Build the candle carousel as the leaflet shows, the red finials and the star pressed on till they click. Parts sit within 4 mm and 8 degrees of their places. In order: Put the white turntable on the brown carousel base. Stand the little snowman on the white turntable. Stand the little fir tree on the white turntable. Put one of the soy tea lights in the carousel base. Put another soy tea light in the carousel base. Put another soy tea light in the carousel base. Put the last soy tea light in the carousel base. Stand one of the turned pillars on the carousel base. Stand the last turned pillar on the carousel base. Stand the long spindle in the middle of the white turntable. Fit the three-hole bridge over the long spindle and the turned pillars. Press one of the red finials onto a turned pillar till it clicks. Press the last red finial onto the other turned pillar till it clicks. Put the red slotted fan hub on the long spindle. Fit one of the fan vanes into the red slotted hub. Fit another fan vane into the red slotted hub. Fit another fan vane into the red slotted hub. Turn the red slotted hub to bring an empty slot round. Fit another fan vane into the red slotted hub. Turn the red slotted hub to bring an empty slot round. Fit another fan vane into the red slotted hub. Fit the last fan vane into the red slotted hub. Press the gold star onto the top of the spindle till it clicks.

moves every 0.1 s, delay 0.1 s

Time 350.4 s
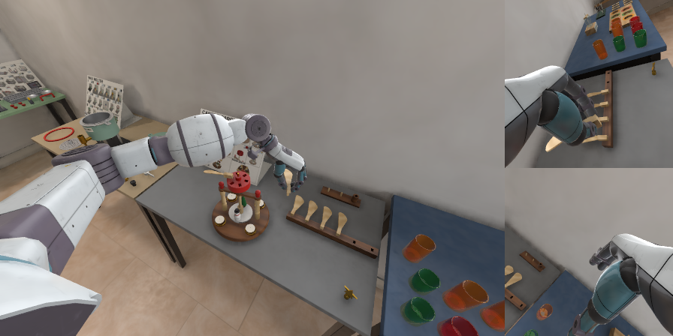C543 R636556325500600500531500595119t521486652i530630654m506630655e653495188 L528635380505600492401506509008t521455653i532427654m508427654e397584345 E518542

L451478517499491500500e462484484
L451478518500491500500e463484483
L451481518500492500500e465484482
L451485517500492500500e467485480
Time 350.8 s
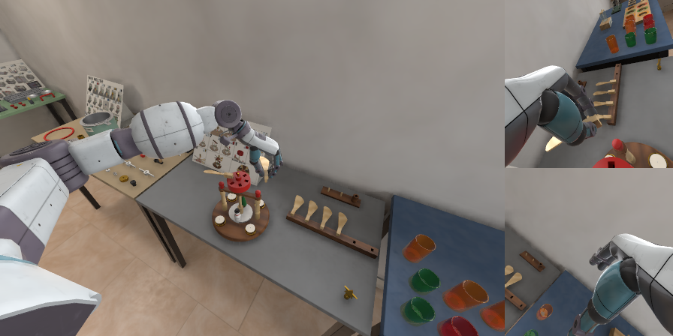C543 R636556325500600500531500595119t521486652i530630654m506630655e653495187 L507625388507599493400507496008t521455653i532427654m508427654e380577338 E518542

L452490518500492499500e469486479
L455497516500492500500t502470487
L469505511500494500500
L484507506
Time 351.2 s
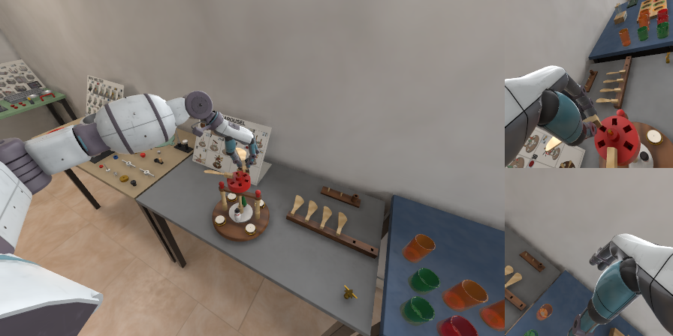C543 R636556326500600500531500595119t521486652i530630654m506630655e653495188 L487622396509599494401508485008t520455653i532427654m508427654e368572330 E518542

L495506502
hold
hold
L500500500
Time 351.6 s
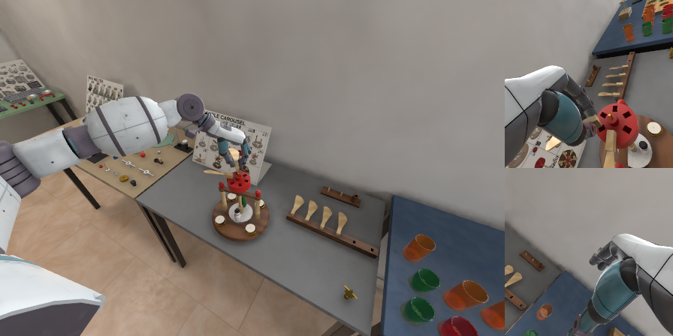C543 R636556326500600500531500595119t521486652i530630654m506630655e653495188 L483623397509599494402508482008t520455653i532427654m508427654e365572328 E518542

L499501500500499500500
L499504500499498500500
L499507499499497499500
L499509499499498499500
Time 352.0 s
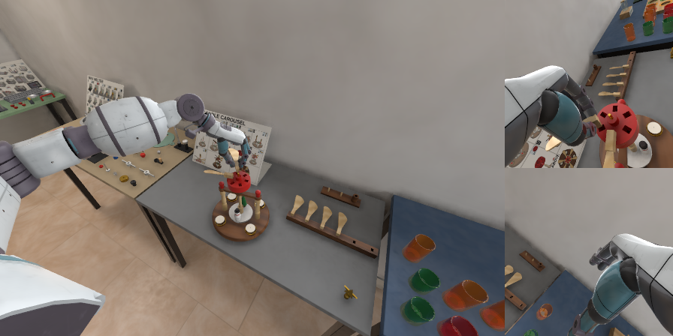C543 R636556326500600500531500595119t521486652i530630654m506630655e653495188 L483624397509599494402508481008t520455653i532427654m508427654e365572328 E518542

L499510500499499499500
L500510500
L500510500
L500509500
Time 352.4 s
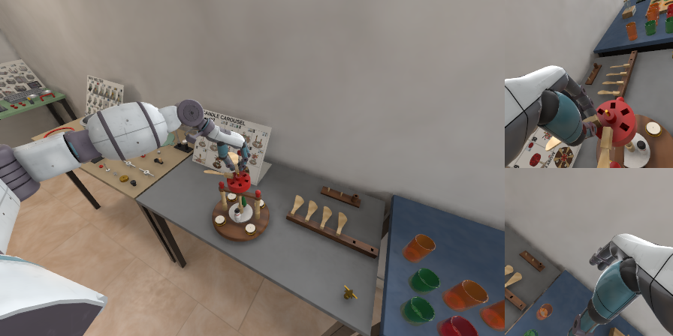C543 R636556326500600500531500595119t521486652i530630654m506630655e653495188 L483628397511599493403509479008t520455653i532427654m508427654e365573327 E518542

L500508500
L500505500
L500503500
hold
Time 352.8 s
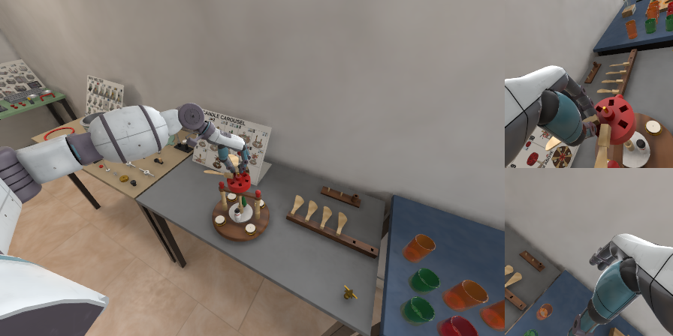C543 R636556326500600500531500595119t521486652i530630654m506630655e653495188 L483630397511599493403509479008t520455652i532427654m508427654e365574327 E518542

hold
Lt501485495i499508498m500508497
Lt501500500i500501500m500501500
Lt500501500i500499500m500499500
hold
